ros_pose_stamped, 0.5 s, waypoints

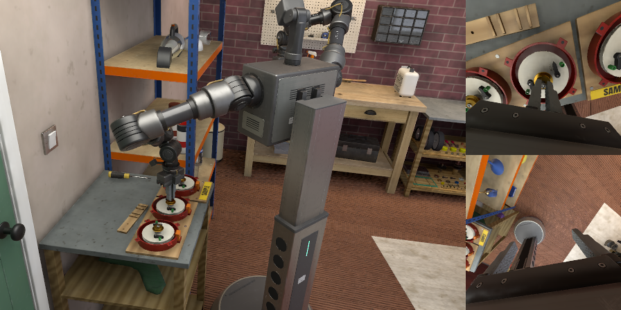R 411 -343 452, 0 0 -100, 0 -100 0, 110. L 254 403 86, 0 0 -100, 21 -98 0, 10. Base. Camera -910 1109 949, 67 -60 -44, -63 -77 7
right_pose: {position: {x: 0.4108, y: -0.3428, z: 0.4521}, orientation: {x: -1.000, y: 0.000, z: 0.000, w: 0.000}}
right_gripper: {position: 0.1100}
left_pose: {position: {x: 0.2540, y: 0.4034, z: 0.0860}, orientation: {x: -0.994, y: -0.107, z: -0.001, w: 0.001}}
left_gripper: {position: 0.0095}
base: {forward: 0.0000, left: 0.0000, turn_left: 0.000}

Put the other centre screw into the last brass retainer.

right_pose: {position: {x: 0.4112, y: -0.3428, z: 0.4523}, orientation: {x: -1.000, y: 0.000, z: 0.000, w: 0.000}}
left_pose: {position: {x: 0.2542, y: 0.4034, z: 0.0787}, orientation: {x: -0.994, y: -0.106, z: -0.001, w: 0.001}}
left_gripper: {position: 0.0069}
base: {forward: 0.0000, left: 0.0000, turn_left: 0.001}
